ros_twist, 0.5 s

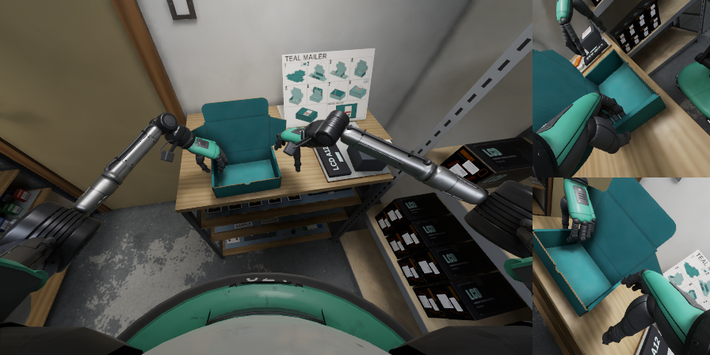R 501 -71 950, 4 3 -100, 83 56 5, 96, tips 15 -10 124, 21 102 125, 4 103 125, -12 103 122, -27 99 105. L 506 196 876, -2 7 -100, -13 99 7, 26, tips 15 -29 124, 22 -70 125, 4 -70 125, -13 -69 121, -28 -69 109. Base. Head 0 53. Camera 87 0 1409, 58 0 -81, 0 -100 0

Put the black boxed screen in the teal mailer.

right_twist: {linear: {x: 0.114, y: -0.201, z: 0.043}, angular: {x: -0.05, y: 0.04, z: 0.57}}
right_gripper: {position: 0.096}
right_thumb: {thumb_x: 0.000, thumb_y: 0.000, thumb_z: 0.000}
right_index: {index_x: 0.000, index_y: 0.004, index_z: -0.002}
right_middle: {middle_x: 0.000, middle_y: 0.000, middle_z: 0.000}
right_ring: {ring_x: 0.000, ring_y: 0.004, ring_z: 0.000}
right_little: {little_x: 0.000, little_y: 0.004, little_z: -0.001}
left_twist: {linear: {x: -0.027, y: 0.008, z: 0.128}, angular: {x: -0.03, y: -0.01, z: 0.17}}
left_gripper: {position: 0.044}
left_thumb: {thumb_x: 0.000, thumb_y: 0.009, thumb_z: 0.000}
left_index: {index_x: 0.000, index_y: -0.003, index_z: 0.000}
left_middle: {middle_x: 0.000, middle_y: -0.004, middle_z: 0.000}
left_ring: {ring_x: 0.000, ring_y: -0.008, ring_z: 0.000}
left_little: {little_x: 0.000, little_y: -0.013, little_z: 0.000}
cmd_vel: {linear: {x: 0.000, y: 0.000}, angular: {z: 0.000}}
head: {pan: 0.00, tilt: 0.00}
